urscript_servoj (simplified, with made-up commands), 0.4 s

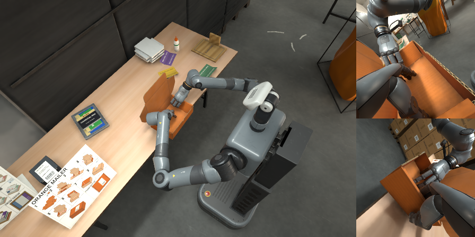R joints 26 43 -28 111 69 -68 -56, 566 -117 932, 36 2 -93, -4 100 0, 23, tips 18 32 122, 26 73 125, 6 71 124, -15 74 120. L joints 47 47 -52 103 85 -61 -35, 535 35 917, 2 -2 -100, -5 100 -2, 96, tips 16 8 122, 29 -106 123, 6 -108 124, -18 -107 121. Torso joints 688. Base. Camera 10 598 2237, 32 -40 -86, -82 -57 -4
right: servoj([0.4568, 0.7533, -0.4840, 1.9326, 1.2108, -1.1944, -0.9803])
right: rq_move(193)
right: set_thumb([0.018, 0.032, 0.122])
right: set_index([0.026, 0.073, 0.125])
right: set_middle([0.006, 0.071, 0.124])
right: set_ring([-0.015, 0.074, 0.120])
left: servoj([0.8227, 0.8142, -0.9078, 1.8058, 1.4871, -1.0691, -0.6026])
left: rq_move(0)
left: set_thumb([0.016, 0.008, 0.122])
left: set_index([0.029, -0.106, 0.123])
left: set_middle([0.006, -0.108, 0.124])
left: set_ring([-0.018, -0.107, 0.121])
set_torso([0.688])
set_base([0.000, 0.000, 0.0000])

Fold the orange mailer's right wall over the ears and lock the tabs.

right: servoj([0.4591, 0.7561, -0.4781, 1.9308, 1.2130, -1.1933, -0.9874])
right: rq_move(238)
right: set_thumb([0.018, 0.041, 0.119])
right: set_index([0.025, 0.059, 0.123])
right: set_middle([0.006, 0.067, 0.123])
right: set_ring([-0.015, 0.073, 0.120])
left: servoj([0.8040, 0.8068, -0.9158, 1.7861, 1.4926, -1.0565, -0.6176])
left: set_thumb([0.022, 0.008, 0.122])
left: set_index([0.029, -0.105, 0.124])
left: set_middle([0.006, -0.108, 0.125])
set_torso([0.687])
set_base([0.000, 0.000, -0.0004])
